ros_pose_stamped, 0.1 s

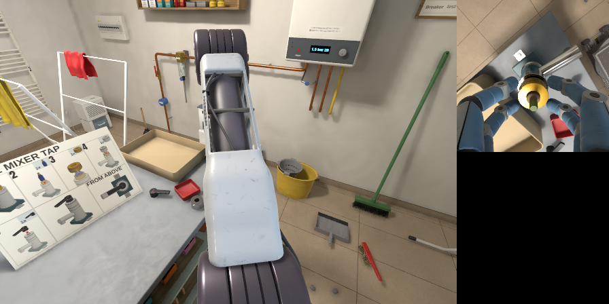R 614 -568 123, -1 1 -100, -80 61 1, 39, tips 18 -27 147, 18 28 146, -18 27 147, -18 -28 147. Camera 194 112 643, 38 -73 -57, -89 -46 0
pose: {position: {x: 0.6139, y: -0.5682, z: 0.1230}, orientation: {x: 0.444, y: -0.896, z: -0.007, w: 0.001}}
gripper: {position: 0.0386}
thumb: {thumb_x: 0.0184, thumb_y: -0.0271, thumb_z: 0.1466}
index: {index_x: 0.0184, index_y: 0.0275, index_z: 0.1462}
middle: {middle_x: -0.0184, middle_y: 0.0274, middle_z: 0.1465}
ring: {ring_x: -0.0184, ring_y: -0.0277, ring_z: 0.1467}

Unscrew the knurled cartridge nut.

pose: {position: {x: 0.6138, y: -0.5682, z: 0.1230}, orientation: {x: 0.450, y: -0.893, z: -0.007, w: 0.001}}
gripper: {position: 0.0282}
thumb: {thumb_x: 0.0184, thumb_y: -0.0204, thumb_z: 0.1466}
index: {index_x: 0.0184, index_y: 0.0210, index_z: 0.1462}
middle: {middle_x: -0.0184, middle_y: 0.0208, middle_z: 0.1465}
ring: {ring_x: -0.0184, ring_y: -0.0201, ring_z: 0.1467}
